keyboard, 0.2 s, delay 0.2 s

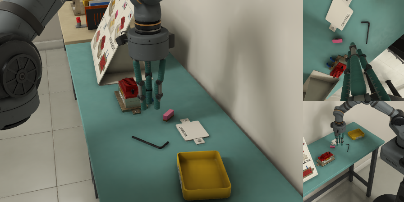R -15 473 838, 0 100 -1, 9 -1 -100, 25. Base. Camera 550, -1 49 87, 100 2 0

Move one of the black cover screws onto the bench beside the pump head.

> a18 r8 w36 e19
